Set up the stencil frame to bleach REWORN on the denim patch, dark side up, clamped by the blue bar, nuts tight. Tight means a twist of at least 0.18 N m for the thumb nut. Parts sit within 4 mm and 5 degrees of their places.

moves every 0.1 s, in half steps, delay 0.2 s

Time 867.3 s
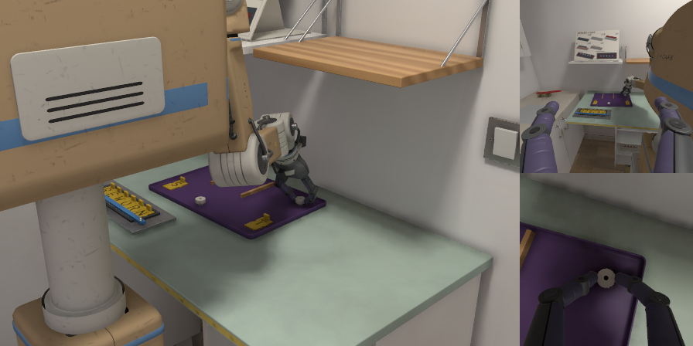C521 R522647581525588539584500446020t500481646i500517646e489590493 L344542458567506574574498433126t500575646i500426647e329559364

hold
R502492500
R502486500
R502476498
R498470498
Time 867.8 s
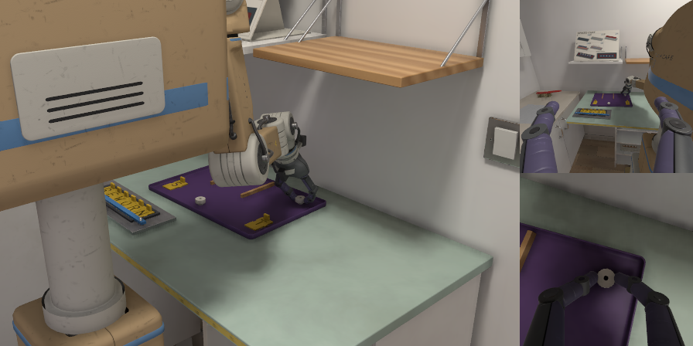C521 R522646581525588539584500446020t500481646i500517646e489590493 L344542458567506574574498433126t500575646i500426647e329559364

R482470501502496500500
R462472503504492500500
R432478503506486500500
R404482502508480500500e521492465
R388486496508474500500e535488467
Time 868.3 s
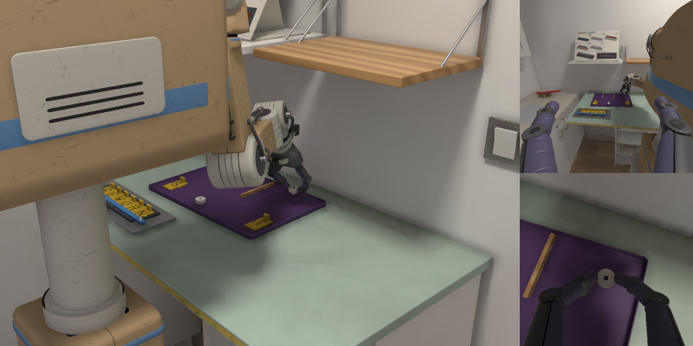C521 R516639582524588542586501449020t500481646i500517646e488590492 L344542458567506574574498433126t500575646i500426647e329559364

R378490487506468500500e539488475
R379492481504462498500e536488487
R377492475502456498500e534490497
R379494465500452498500
R383496460498450498500
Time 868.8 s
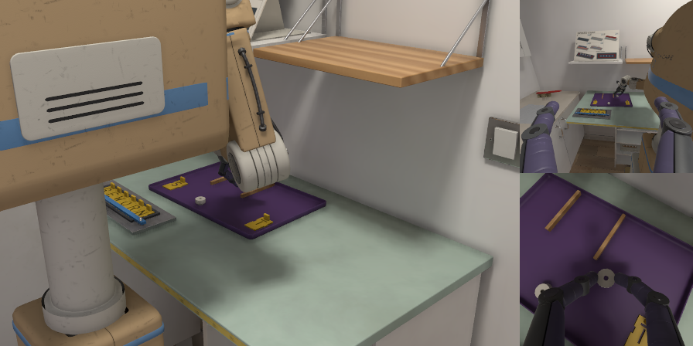C521 R485637579512585552597501476019t500481646i500517646e497587485 L344542458567506574574498433126t500575646i500426647e329559364

R386496454496446498500
R388494448494444498500e508498508
R390494442494440498500e502500504
R394496440494438500500e486504489
R402500438494442500500e469506473
